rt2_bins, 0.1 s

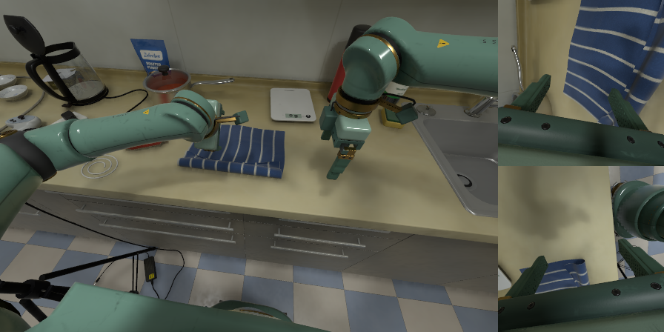R 465 -125 143, 0 1 -100, -100 -3 0, 110. L 547 162 104, 68 1 -73, -73 -2 -68, 90. Camera 143 12 474, 61 10 -79, 16 -99 0

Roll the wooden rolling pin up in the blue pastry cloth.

0 127 125 130 128 128 128 0 128 122 130 128 115 128 24
